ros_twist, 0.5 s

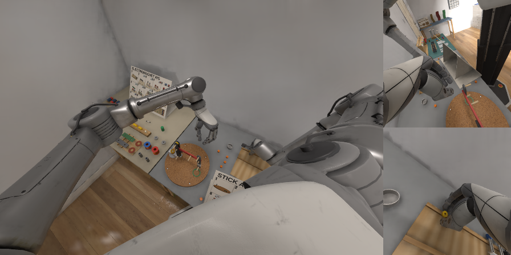R 320 -549 24, 0 0 -100, 55 -84 0, 25, tips 15 30 134, 25 71 135, 6 71 135, -11 43 71. L 389 -209 282, -18 26 -95, 83 56 -1, 10, tips 16 -37 134, 25 -64 135, 7 -64 135, -11 -65 131. Base. Head -24 52. Camera 123 -35 779, 56 -25 -79, -41 -91 0

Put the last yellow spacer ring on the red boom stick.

right_twist: {linear: {x: 0.000, y: -0.001, z: -0.005}, angular: {x: 0.00, y: 0.00, z: 0.00}}
right_gripper: {position: 0.015}
right_thumb: {thumb_x: 0.002, thumb_y: 0.009, thumb_z: 0.000}
right_index: {index_x: 0.000, index_y: -0.011, index_z: 0.000}
right_middle: {middle_x: 0.000, middle_y: -0.010, middle_z: 0.000}
right_ring: {ring_x: 0.000, ring_y: 0.000, ring_z: 0.000}
left_twist: {linear: {x: 0.000, y: 0.000, z: 0.000}, angular: {x: 0.00, y: 0.00, z: 0.00}}
left_gripper: {position: 0.011}
left_thumb: {thumb_x: 0.000, thumb_y: 0.000, thumb_z: 0.000}
left_index: {index_x: 0.000, index_y: 0.000, index_z: 0.000}
left_middle: {middle_x: 0.000, middle_y: 0.000, middle_z: 0.000}
left_ring: {ring_x: 0.000, ring_y: 0.000, ring_z: 0.000}
cmd_vel: {linear: {x: 0.000, y: 0.000}, angular: {z: 0.000}}
head: {pan: 0.00, tilt: 0.00}
